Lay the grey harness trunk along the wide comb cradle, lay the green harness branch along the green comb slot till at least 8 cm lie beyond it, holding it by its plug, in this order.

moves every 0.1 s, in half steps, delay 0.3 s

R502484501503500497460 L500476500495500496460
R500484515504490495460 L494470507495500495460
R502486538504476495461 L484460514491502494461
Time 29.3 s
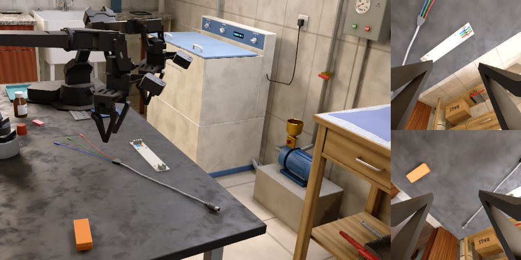C522 R456594469499600499508501600066 L470594538499600501509499600066

R504490569504450493500 L469452529490504491500
R505496597505420491500 L454440546487508486500
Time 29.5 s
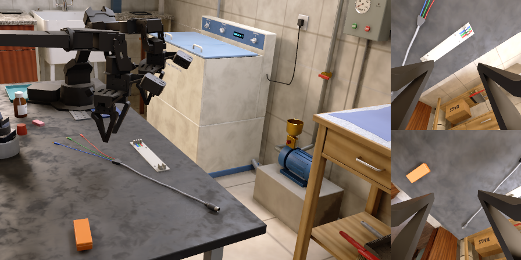C522 R455594469499600499507501600054 L470594538499600501509499600054

R504502607507398489500 L444444555487510486500
R504502609508388488500 L438456562487512486500
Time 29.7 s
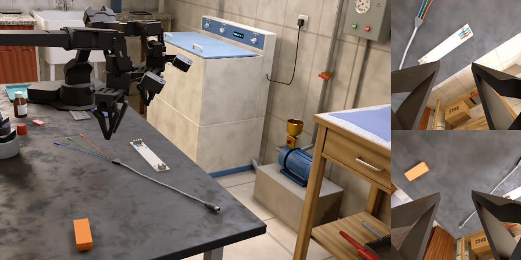C522 R456593472500600500501500600041 L469596539498600502509498600041

R506504601509384488500 L435468563489514487500
R506506591509384488500 L437474564489514487500
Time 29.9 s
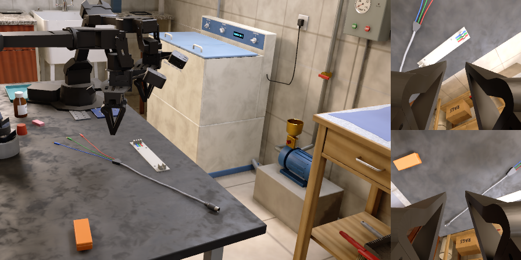C522 R456594479501600501479499598024 L466594542500600501510499599025

R505508580509384488500 L437478564491516487500
R505510574509384488500 L439480566491516487500
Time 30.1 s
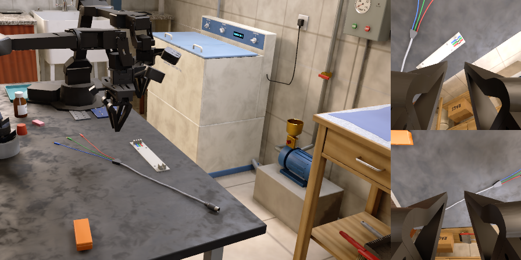C522 R456595488503600504442499581024 L460594548502600500514500599024

R503512567509384488500 L439484566491516487500
R503516565509384488500 L440486567491516487500
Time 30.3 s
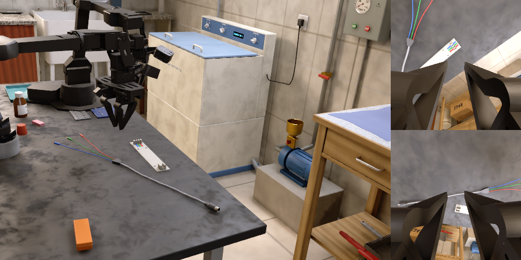C522 R456597493503600506424499564024 L456595551504600499517500599024

R502520561509386488500 L441488565491516487500
R501526556509386488500 L440492562491514487500
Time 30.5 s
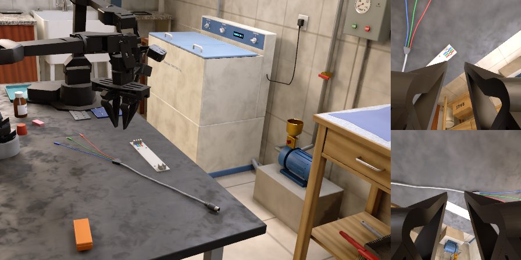C522 R456598498503600509407500536024 L451596556505600499521500598024

R500540552508384488500 L440496560491514487500
R500558546508384488500 L440500562491514489500
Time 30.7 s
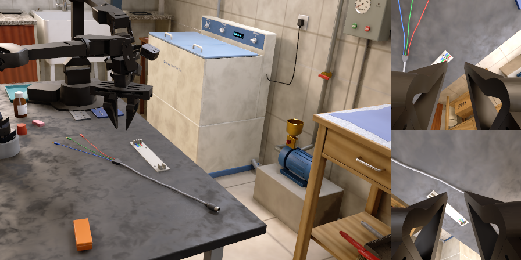C522 R456601502502599511400502504024 L447596562507600498525500597024

R500574537507398489500 L445502558492512490500
R498584529506422493500 L453502551
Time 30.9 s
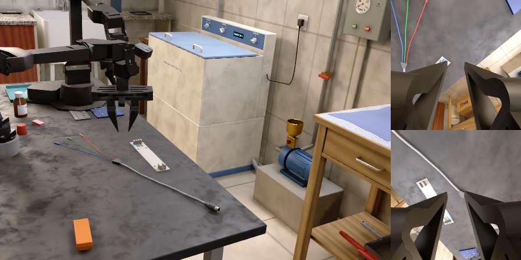C522 R456604506500599513404504472024 L442598566509600497529501596024

R497584518503452497500 L462500541494506492500
R497572512502476499500 L471498531493504494500
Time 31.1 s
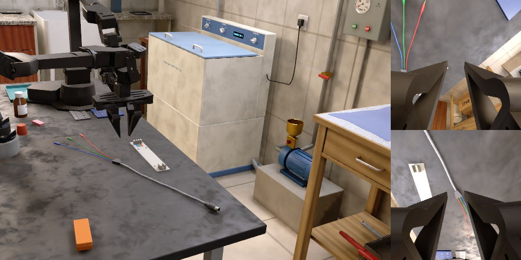C522 R456610509499599514419507442024 L438599571511599496532501595024

R498548508 L480494519
R498524506
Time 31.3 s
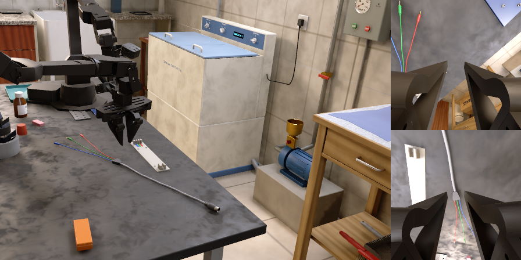C522 R456616511497599515433509426024 L434600575512599495534501594024

hold
L498486501
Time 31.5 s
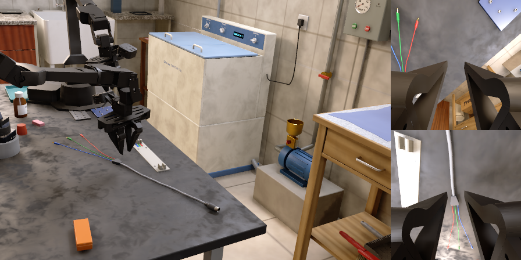C522 R456623512496599515438509422024 L432601578512599495535501594024

hold
R497500510504498499500
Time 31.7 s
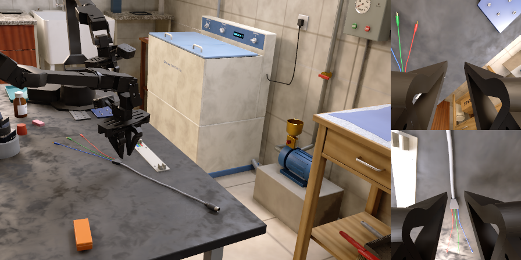C522 R456625512496599515438510422024 L431602578512599495535501594024

R495508519507496498500
R493518525509496496500
R493528527514494495500
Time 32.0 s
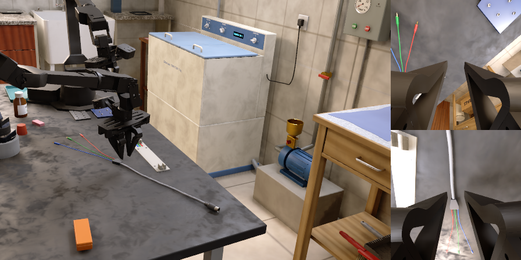C522 R456625512496599515438510422024 L430602579512599495535501594024

R494532521
R496530515
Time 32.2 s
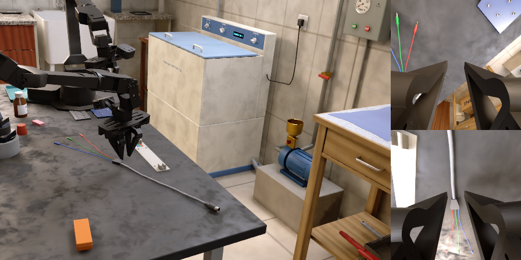C522 R456626513496599517439511422024 L430602579512599495535501594024

R498526508
R496520505
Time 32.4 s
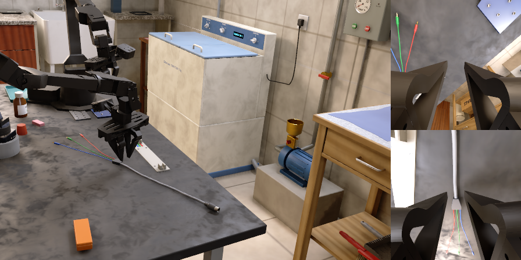C522 R456628515497598519439513421024 L430602579512599495535501594024

hold
R497504503
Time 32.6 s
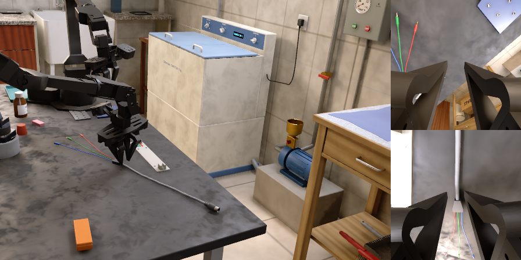C522 R455631516497598521440515421024 L430602579512599495535501594024

hold
hold
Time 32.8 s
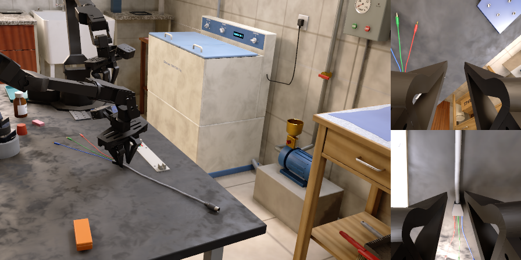C522 R455633516498598521440516421025 L430602579512599495535501594024

R497504503502500501475
hold
hold
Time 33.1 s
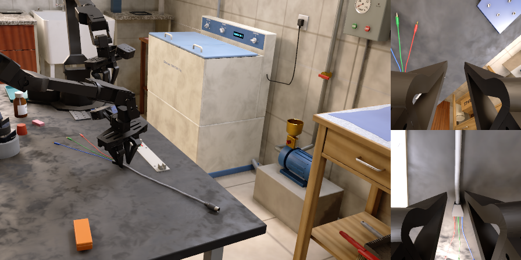C522 R455633516498598521440516421025 L430602579512599495535501594024

hold
hold
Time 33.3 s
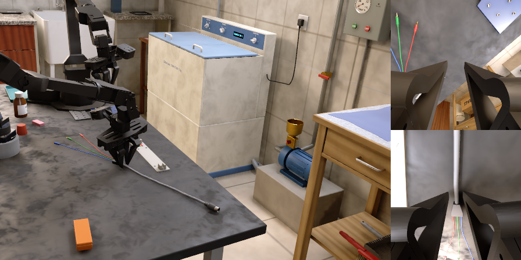C522 R455634516497598521440515421012 L430602579512599495535501594024

hold
hold
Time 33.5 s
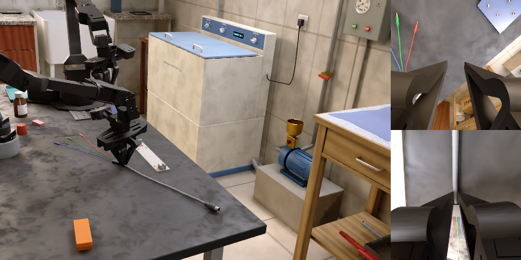C522 R455634516497598521440515421005 L430602579512599495535501593024

hold
R504470507505498497500
R511438507506500493500
R520404503508502492500
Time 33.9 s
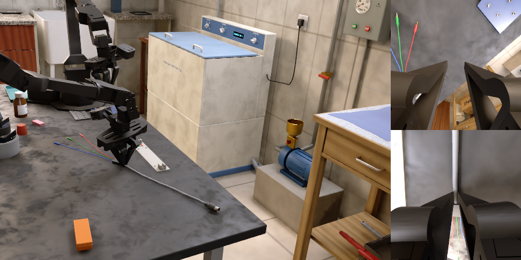C522 R455634516497598521440515421005 L430602579512599495535501593024

R535374501513508489500
R560368500518518488500
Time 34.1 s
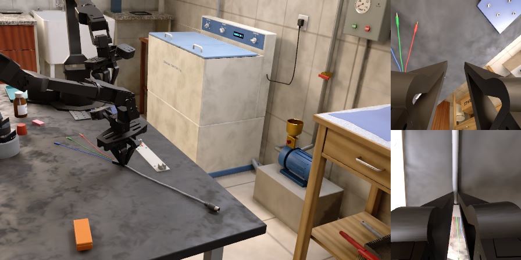C522 R455634516497598521440515421004 L430602579512599495535501593024

R582378495520528489500
R596408497522534489500
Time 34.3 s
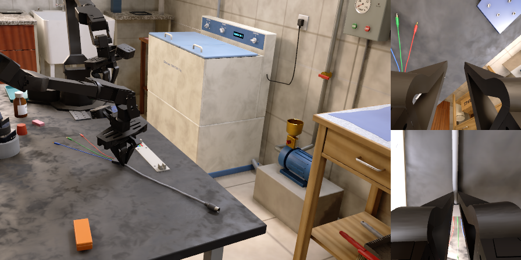C522 R455632515496598520440514421004 L430602579512599495535501593024

R599432500522538489500
R597458508522540489500
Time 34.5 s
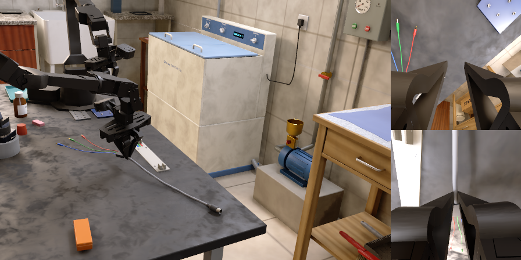C522 R460624514499597523435517426004 L430602579512599495535501593024

R591482516520538489500
R570496531517534490500
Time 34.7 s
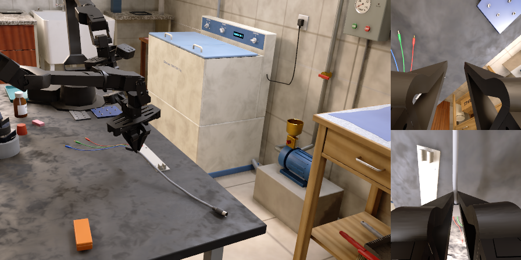C522 R468619514504596528428523434004 L430602579512599495535501593024

R546502544515528490500
R522504548
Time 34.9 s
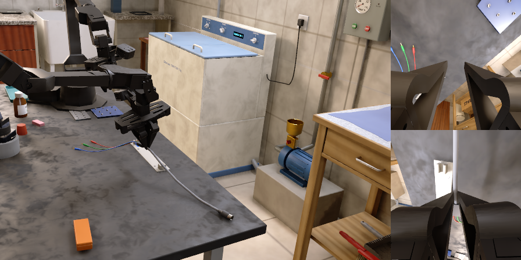C522 R473618514508595531423525441004 L430602579512599495535501593024

R504502545
R499494535
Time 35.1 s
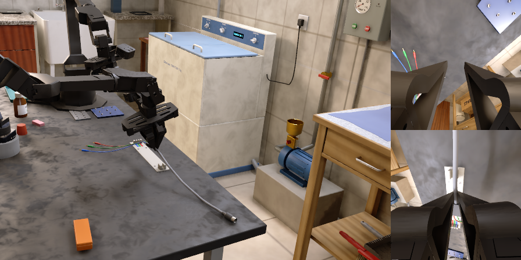C522 R478619516513594533419529449004 L430602579512599495535501593024

hold
hold
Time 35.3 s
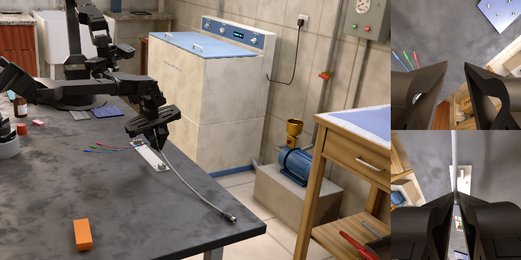C522 R479621519515593534417531454004 L430602579512599495535501593024

hold
hold
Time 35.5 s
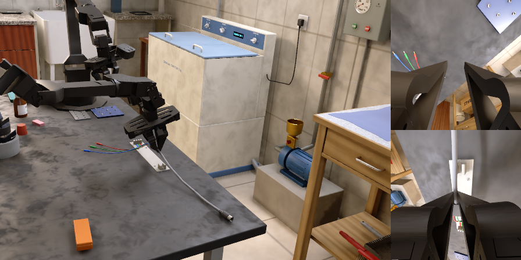C522 R479623521516593534417531454004 L430602579512599495535501593024

hold
hold
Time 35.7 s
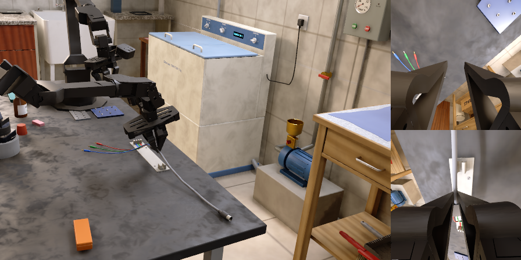C522 R479623521516593534417531454004 L430602579512599495535501593024

hold
hold
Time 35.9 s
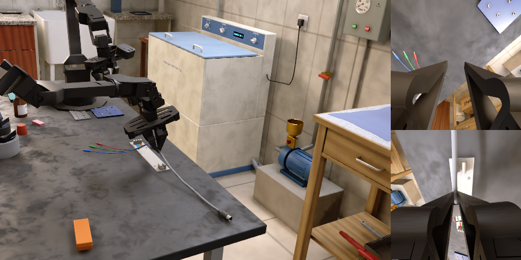C522 R479623521516593534417531454004 L430602579512599495535501593024

hold
hold
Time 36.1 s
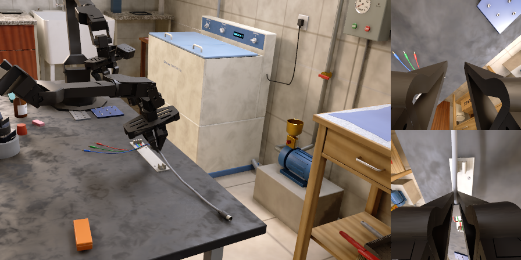C522 R479623521516593534417531454004 L430602579512599495535501593024

R502490507
R500502506505500497500
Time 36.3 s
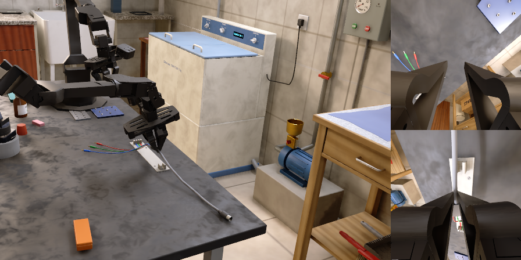C522 R479623521516593534417531454004 L430602579512599495535501593024

R499514504502500499500
R499520502502500501500
R499524502
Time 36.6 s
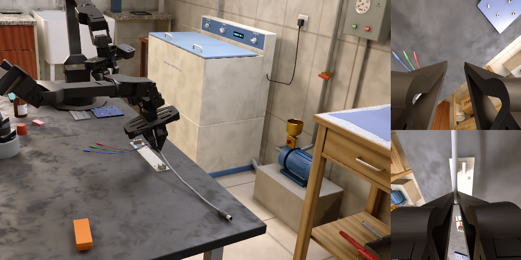C522 R479623521516592534417531454004 L430602579512599495536501593024

R501526502
R501522502
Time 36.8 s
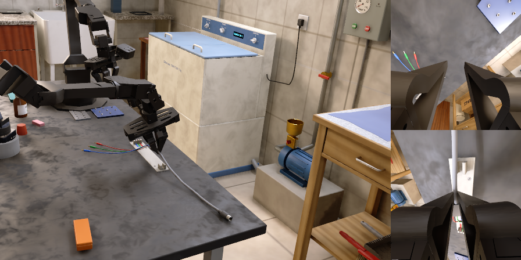C522 R479625522516592535417532455004 L430602579512599495536501593024

R501516502
hold
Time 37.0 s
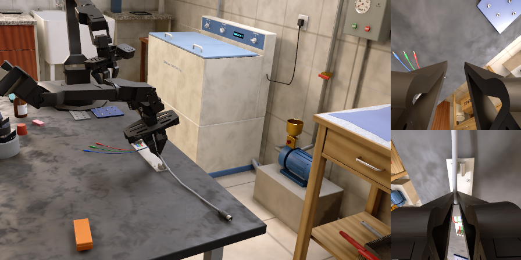C522 R479628522516593535417531455004 L430602579512599495536501593024

hold
hold
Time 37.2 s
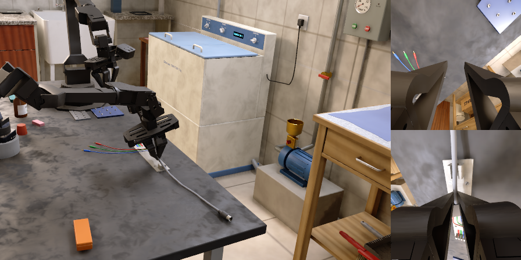C522 R478630522515593535416531455004 L430602579512599495536501593024

hold
hold
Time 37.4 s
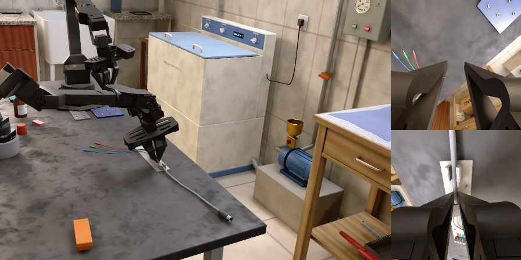C522 R478631522516593535416531455004 L430602579512599495536501593024

hold
hold
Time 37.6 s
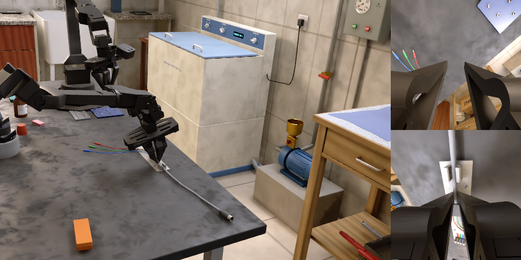C522 R478631522516593535416531455004 L430602579512599495536501593024

hold
hold
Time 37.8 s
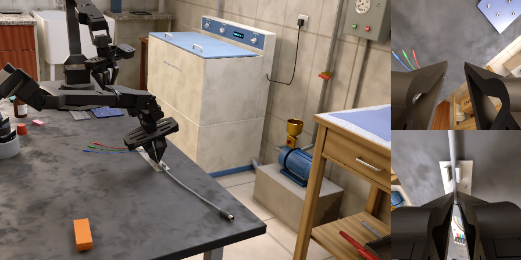C522 R478631522516593535416531455004 L430602579512599495536501593024

hold
hold
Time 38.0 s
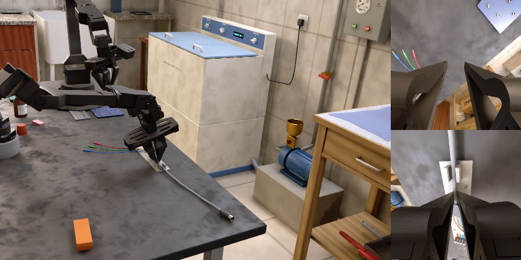C522 R478631522516593535416531455004 L430602579512599495536501593024

hold
hold
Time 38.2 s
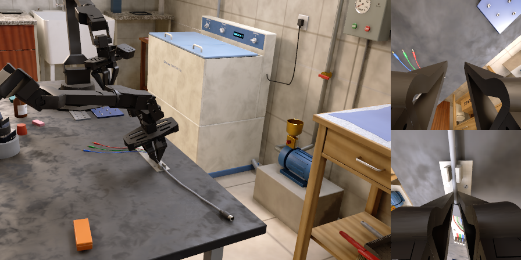C522 R478632522516593535416531455004 L430602579512599495536501593024

hold
hold
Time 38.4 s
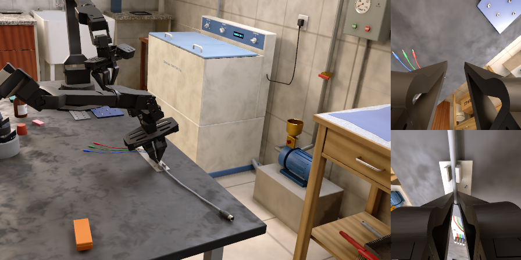C522 R478632522516593535416531455004 L430602579512599495536501593024

hold
hold
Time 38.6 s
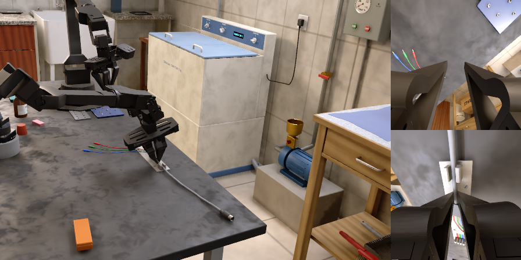C522 R478632522516593535416531455004 L430602579512599495536501593024

hold
hold
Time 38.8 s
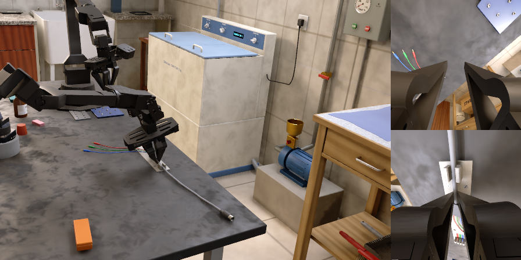C522 R478632522516593535416531455004 L430602579512599495536501593024

hold
hold
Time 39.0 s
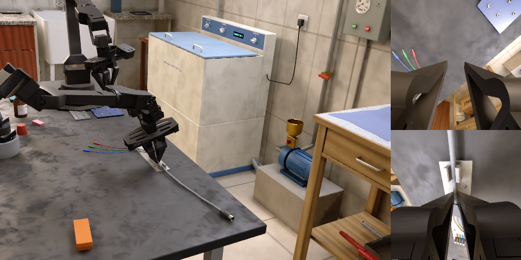C522 R478632522516593535416531455004 L430602579512599495536501593024

R501490502502500499523 L500486477
L500488452497500497500
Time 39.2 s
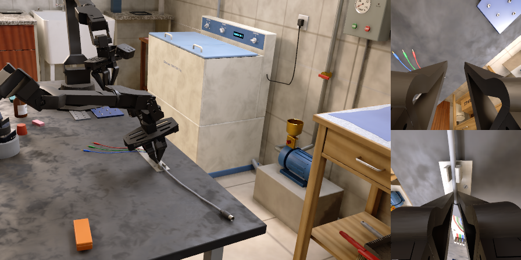C522 R478632522516593535416531455004 L430602579512599495536501593024

R501488502 L499490419
R502480501 L498496392501500498500
